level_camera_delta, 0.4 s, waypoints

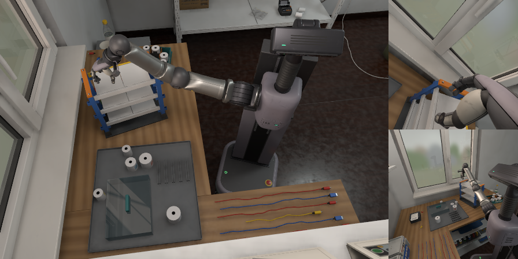R -355 800 750, 0 100 0, -99 0 12, 47, tips 13 9 105, 20 69 106, 5 69 105, -8 34 55. Base. Camera 1207, 0 84 54, 100 0 0

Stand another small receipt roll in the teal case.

R501500499500500500501t500499500i500500500m500500500r500500500 B523479597
